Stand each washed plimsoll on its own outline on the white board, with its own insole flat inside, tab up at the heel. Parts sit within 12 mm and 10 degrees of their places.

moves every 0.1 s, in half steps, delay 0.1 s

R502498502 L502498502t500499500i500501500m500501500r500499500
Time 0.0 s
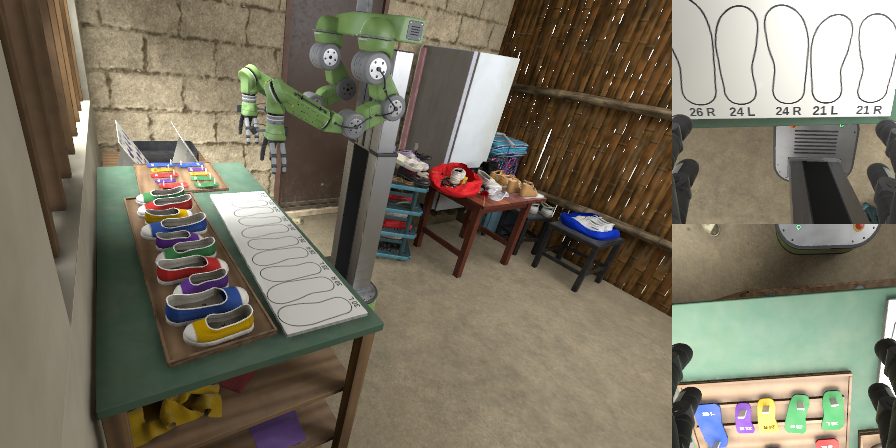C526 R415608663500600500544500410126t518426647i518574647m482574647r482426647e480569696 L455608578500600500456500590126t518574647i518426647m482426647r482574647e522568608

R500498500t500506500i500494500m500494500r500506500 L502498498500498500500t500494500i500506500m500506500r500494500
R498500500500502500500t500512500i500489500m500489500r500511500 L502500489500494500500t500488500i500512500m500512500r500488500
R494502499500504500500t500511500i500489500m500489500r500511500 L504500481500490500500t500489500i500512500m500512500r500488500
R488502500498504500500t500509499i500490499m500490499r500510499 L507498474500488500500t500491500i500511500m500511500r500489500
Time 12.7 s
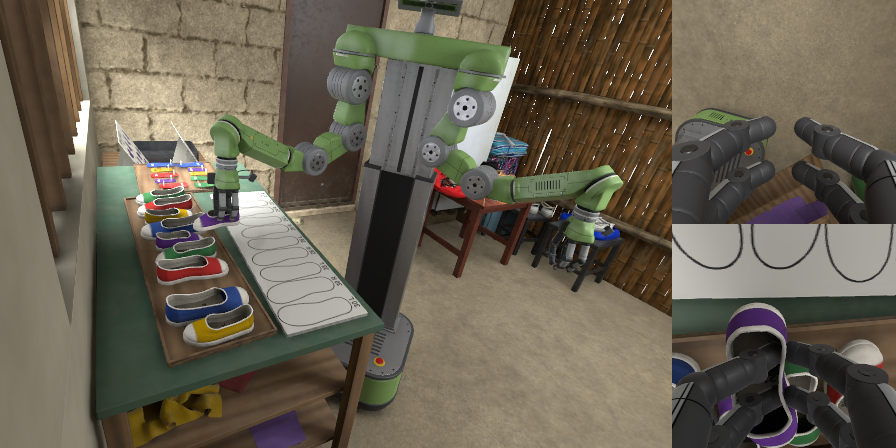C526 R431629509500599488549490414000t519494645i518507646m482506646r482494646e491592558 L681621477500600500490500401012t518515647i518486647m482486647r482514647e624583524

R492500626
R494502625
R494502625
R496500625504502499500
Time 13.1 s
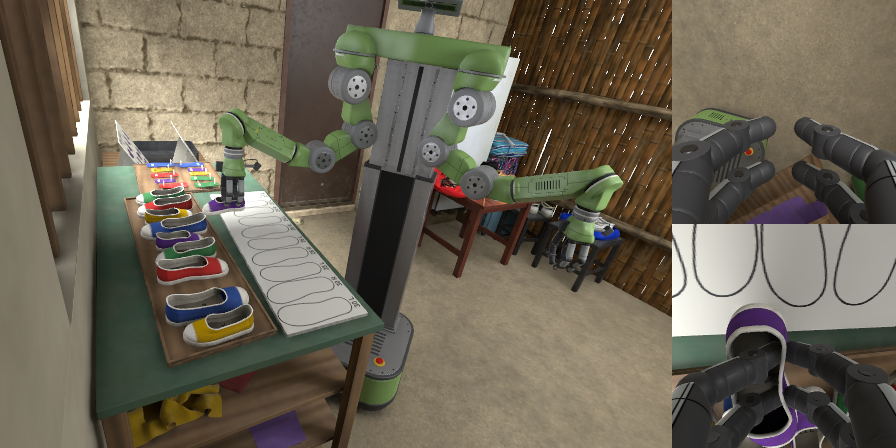C526 R430629535500599488549490414000t519494645i518507646m482506646r482494646e498591568 L681621477500600500490500401012t518515647i518486647m482486647r482514647e624583524

R497500625
R498502627
R498502627
R500502626
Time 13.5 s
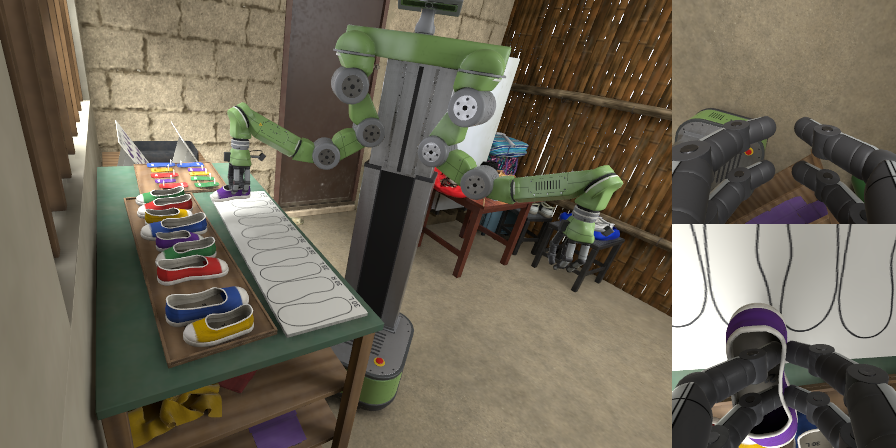C526 R429629558500599489548490413000t519494645i518507646m482506646r482494646e502590572 L681621477500600500490500401012t518515647i518486647m482486647r482514647e624583524

R500502626502502500500
R500502626
R501502624
R503502613
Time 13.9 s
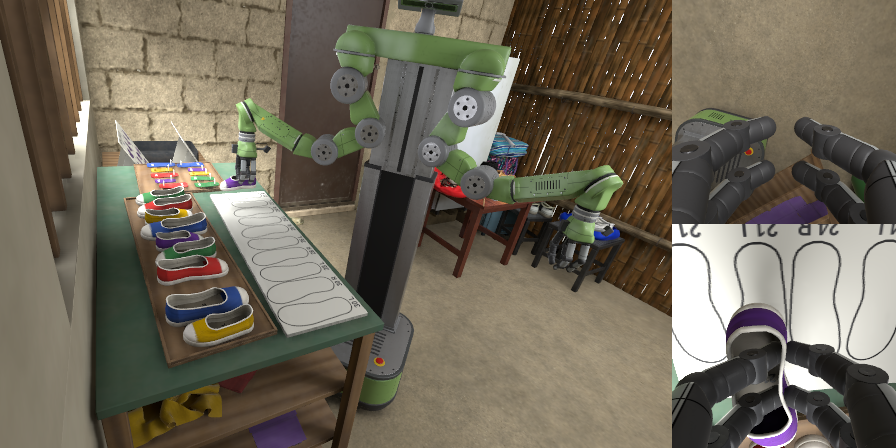C526 R429629588500599489547490413000t519494645i518507646m482506646r482494646e501587577 L681621477500600500490500401012t518515647i518486647m482486647r482514647e624583524

R503502599
R501502571
R502502542
R502502520e499484504 Le500502500
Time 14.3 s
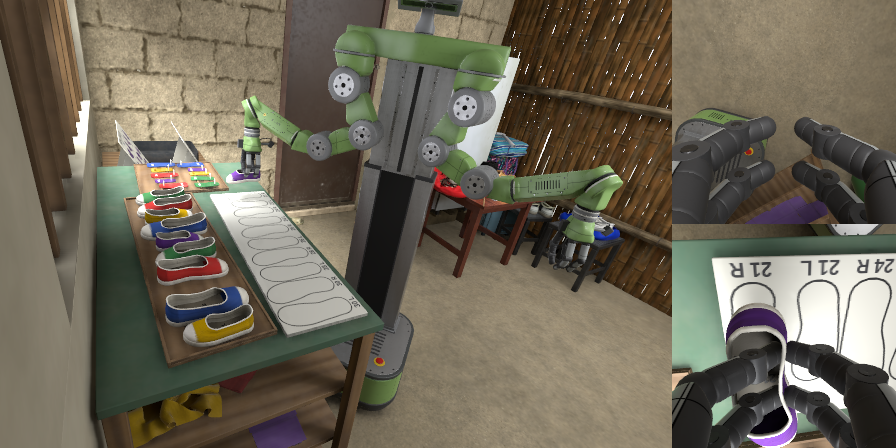C526 R430629602500599489548490413000t519494645i518507646m482506646r482494646e499585580 L681621477500600500490500401012t518515647i518486647m482486647r482514647e624583524

hold
hold
hold
hold
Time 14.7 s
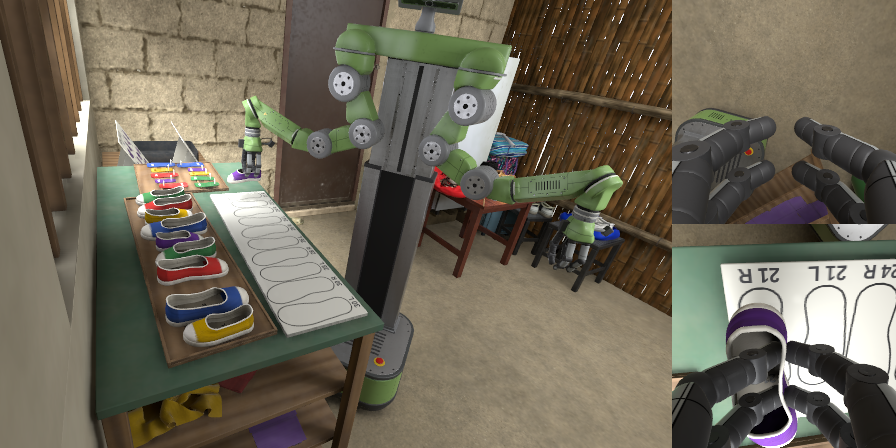C526 R430630604500599490548491412000t519494645i518507646m482506646r482494646e499583581 L681621477500600500490500401012t518515647i518486647m482486647r482514647e624583524

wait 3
R500500498
hold
Rt500523486i500464474
R500498502
R502506502
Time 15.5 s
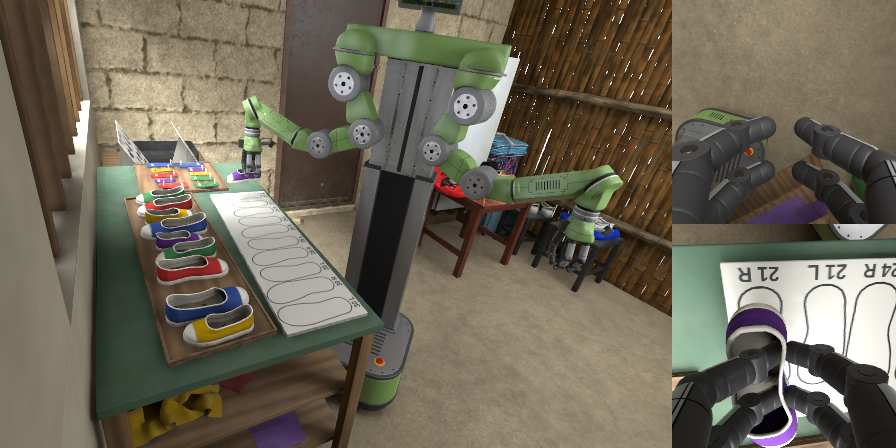C526 R430630604500599490548491413000t519494645i518507646m482506646r482494646e499584581 L681621477500600500490500401012t518515647i518486647m482486647r482514647e624583524

R504522501
R504540501
R504554501502502500500
R504558501
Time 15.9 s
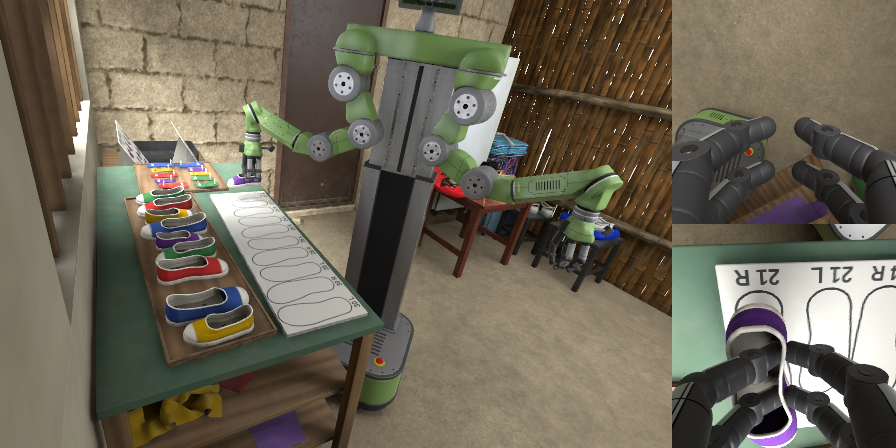C526 R431636604500599490547491412000t519494645i518507646m482506646r482494646e500586580 L681621477500600500490500401012t518515647i518486647m482486647r482514647e624583524

R504550501
R502538502
R500528500
R500518500t500512494i500480489m500481490r500520489
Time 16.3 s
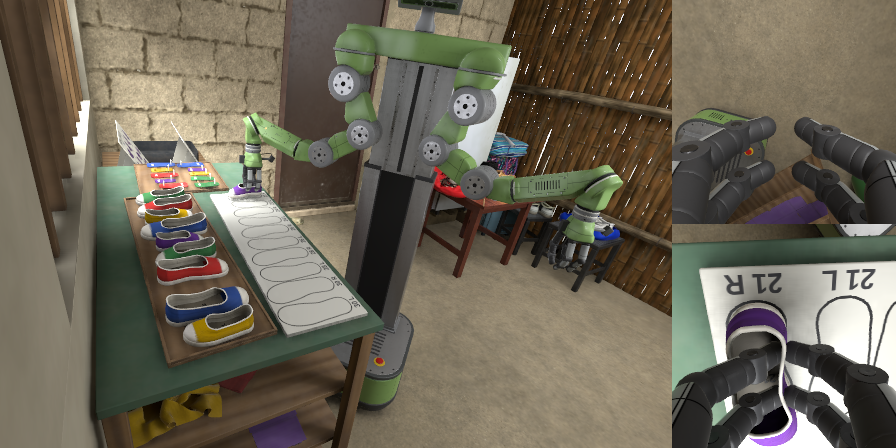C526 R431646604501600490547491412000t519494645i518507646m482506646r482494646e501591580 L681621477500600500490500401012t518515647i518486647m482486647r482514647e624583524

R500508500t500501500i500499500m500499500r500501500
R500504500t500499500i500501500m500501500r500499500
Rt500499500i500501500m500501500r500499500
Rt500499499i500501499m500502499r500499499
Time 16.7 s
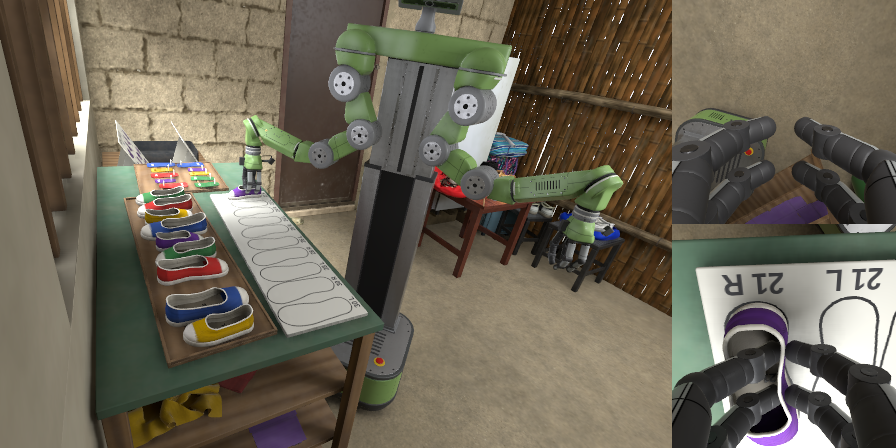C526 R431647604500600491547492412001t519492646i518509647m482508646r482491647e501592580 L681621477500600500490500401012t518515647i518486647m482486647r482514647e624583524

Rt500498499i500502499r500499499
Rt500496500i500504500m500504500r500497500
Rt500497500i500504500r500497500
Rt500499500r500497500
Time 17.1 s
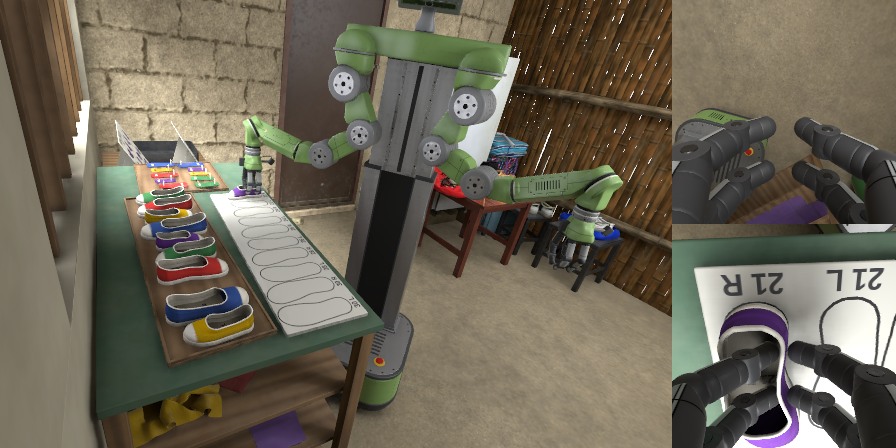C526 R431648604500600491547492412007t519489646i518511646m482510645r482489646e501592580 L681621477501600500490500401012t518515647i518486647m482486647r482514647e624583524

R500492502t500499500m500502500
R500478502502500500500t500499501i500501501m500502501r500498501
R500458500504500499500t500498501m500502501
R500438500506500501500
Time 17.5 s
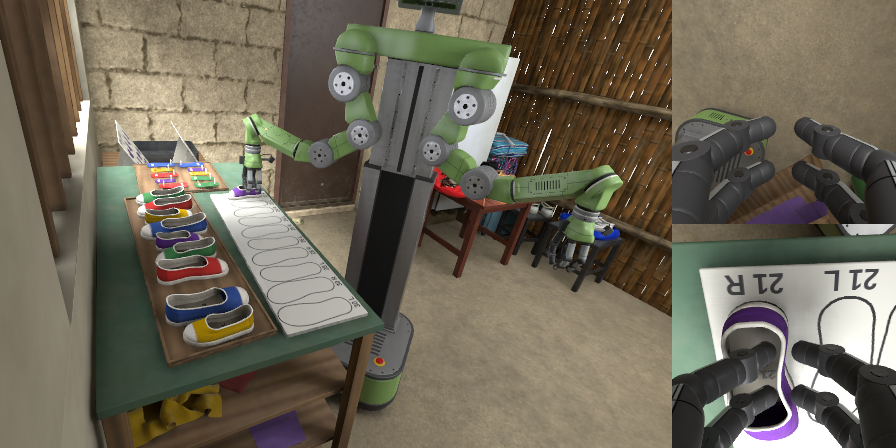C526 R431645604500600492547492412011t519487646i518514646m482513646r482487646e501592580 L681621477501600500490500401012t518515647i518486647m482486647r482514647e624583524

R495436495508500500500
R487450486508500500500
R470470471508498498500
R451488455506498499500
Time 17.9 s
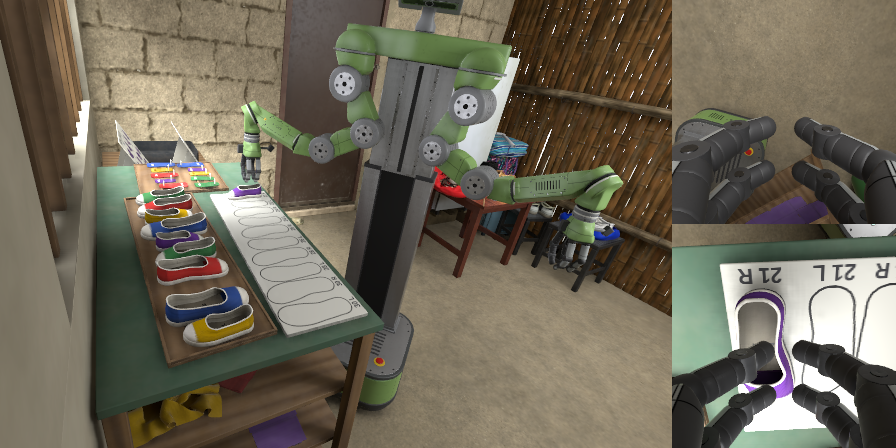C526 R428632601500600498547499412012t519486647i518514647m482514647r482486647e499587579 L681621477500600500490500401012t518515647i518486647m482486647r482514647e624583524

R433498438
R421502428500498500500
R415500421498498502500
R415500419496498503500
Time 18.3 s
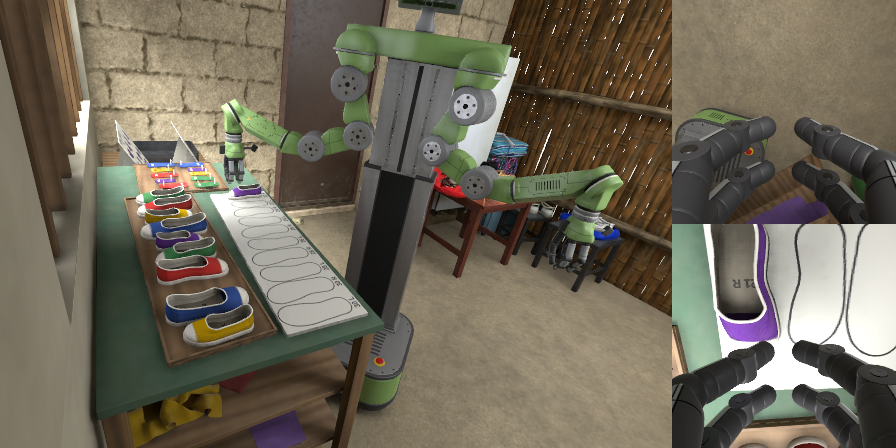C526 R412632586501600500548500412012t519486647i518514647m482514647r482486647e486586577 L681621477500600500490500401012t518515647i518486647m482486647r482514647e624583524

R415500419494498503500
R415498419493498503500
R415498421494498503500
R414500421494498503500
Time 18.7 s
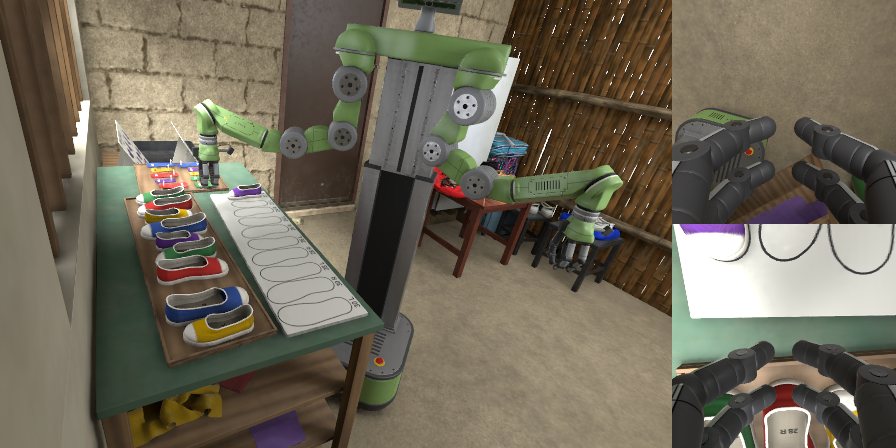C526 R396632570500600497550497413012t519486647i518514647m482514647r482486647e474584574 L681621477500600500490500401012t518515647i518486647m482486647r482514647e624583524

R418500424495498505500
R428500432495498505500
R445500447
R463498466496498503500
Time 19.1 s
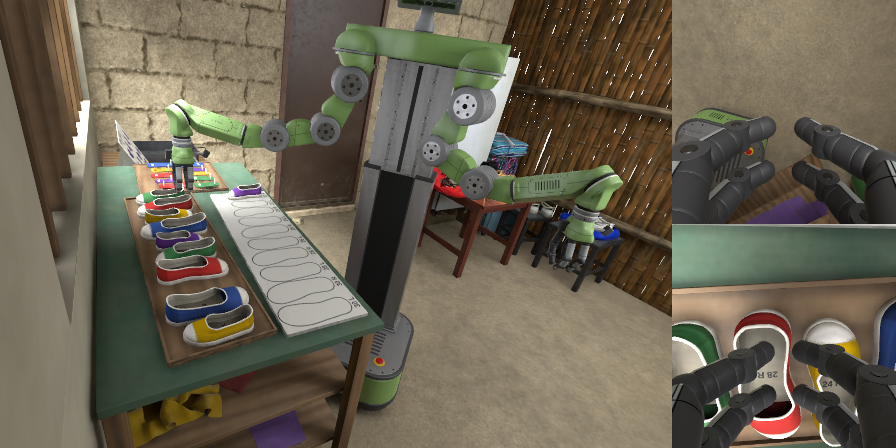C526 R379633554499600495551496414012t519486647i518514647m482514647r482486647e457578568 L681621477501600500490500401012t518515647i518486647m482486647r482514647e624583524

R481498483
hold
hold
hold
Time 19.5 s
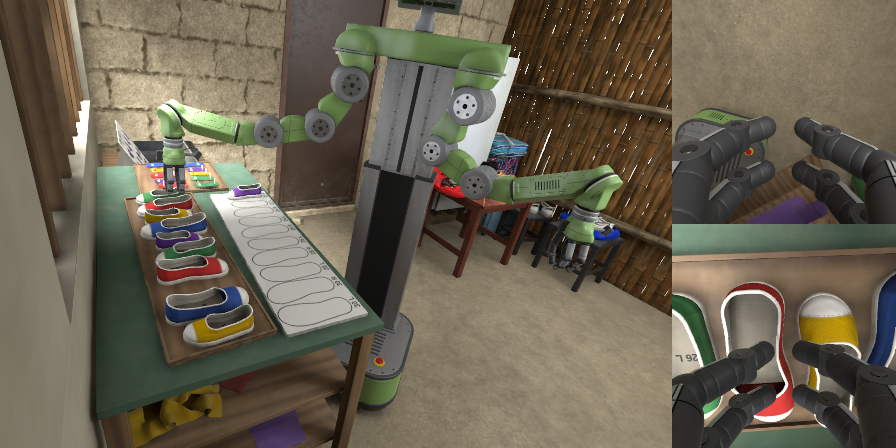C526 R375633551499600494552495415012t519486647i518514647m482514647r482486647e452575565 L681621477501600500490500401012t518515647i518486647m482486647r482514647e624583524

hold
hold
hold
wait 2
R500510502
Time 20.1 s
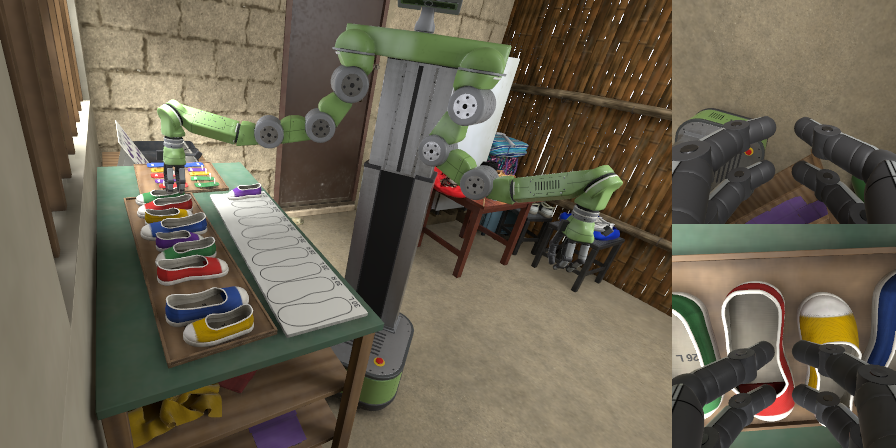C526 R375633551498600493552495415012t519486647i518514647m482514647r482486647e453575566 L681621477501600500490500401012t518515647i518486647m482486647r482514647e624583524

R498526502
R496540503
R498546502498500502500
R500544502
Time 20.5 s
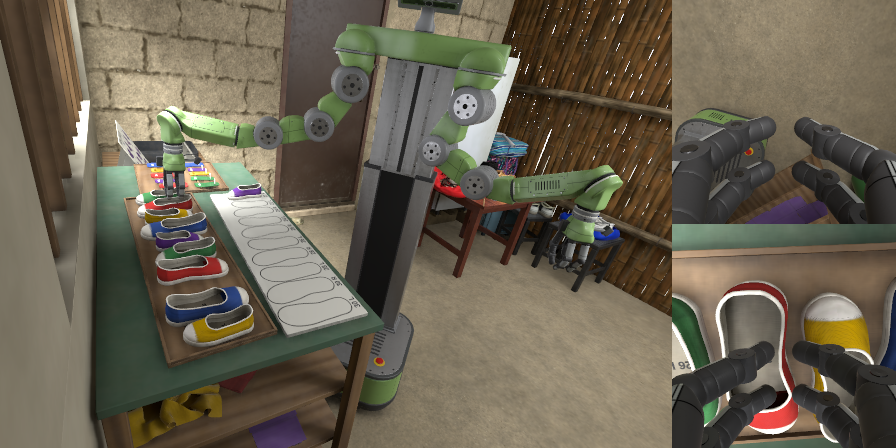C526 R375641551498600493552495415012t519486647i518514647m482514647r482486647e452578566 L681621477501600500490500401012t518515647i518486647m482486647r482514647e624583524

R500534502t500503500i500497500m500497500r500504500
R502522502t500505500i500494500m500495500r500506500
R502514502t500505500m500495500
R502508502t500505500i500494500m500495500r500506500
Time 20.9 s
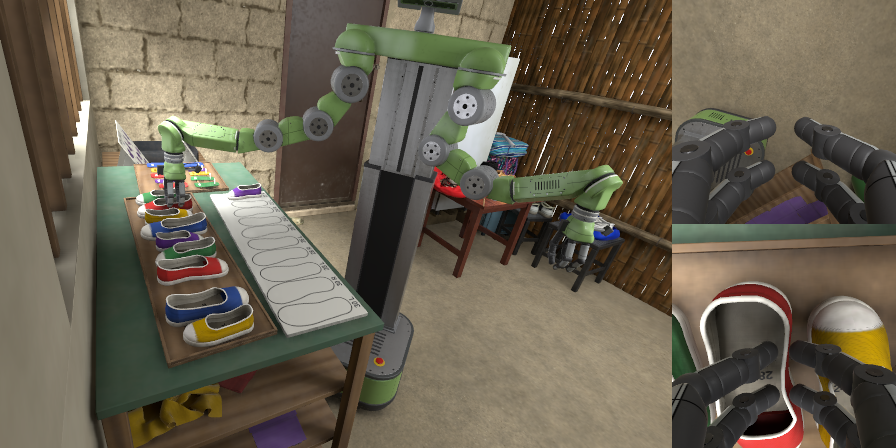C526 R375646551498600493552495415005t519490647i518511647m482511647r482490647e452579566 L681621477501600500490500401012t518515647i518486647m482486647r482514647e624583524

Rt500505500i500500499m500495500r500506500
Rt500504498i500492497m500493497r500508497
Rt500514492i500477488m500479488r500522487
Rt500522486i500465478m500466477r500534477
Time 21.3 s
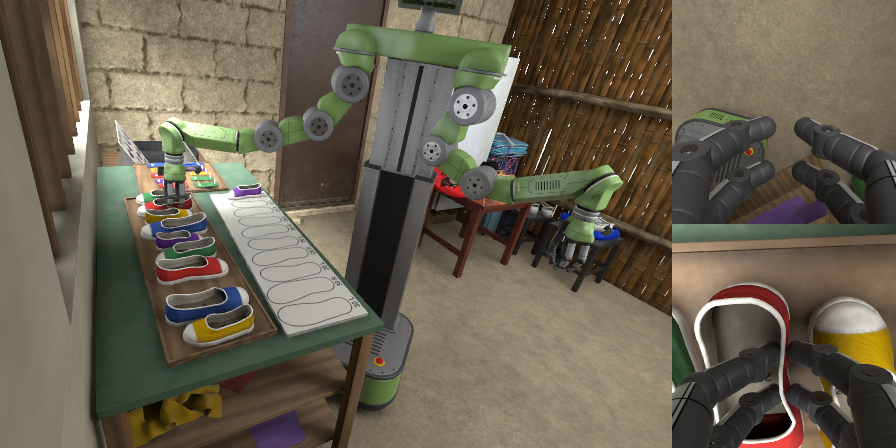C526 R374647551497600493552495414000t519493647i518509647m482508647r482493647e452579566 L681621477501600500490500401012t518515647i518486647m482486647r482514647e624583524

Rt500525484i500463474m500463474r500537473
Rm500464475
Ri500464475
R502494502
R502480502
